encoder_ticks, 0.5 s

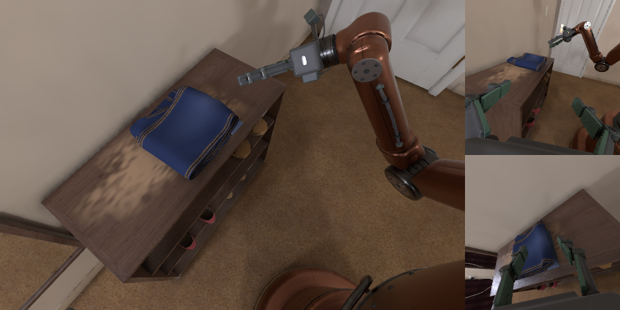R joints 16 29 23 132 49 -84 -153, 634 -395 777, 77 30 -57, 0 -89 -46, 76. L joints 6 49 7 123 113 -62 115, 522 203 733, 25 -93 -27, -97 -22 -11, 138. Torso joints 192. Camera 402 16 1232, 27 -37 -89, -81 -59 0
2231,2382,2311,3550,2608,1095,305,76,2112,2605,2130,3448,3332,1342,3353,138,192

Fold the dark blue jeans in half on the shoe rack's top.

2223,2398,2316,3575,2612,1077,310,76,2112,2605,2131,3449,3332,1342,3354,138,192
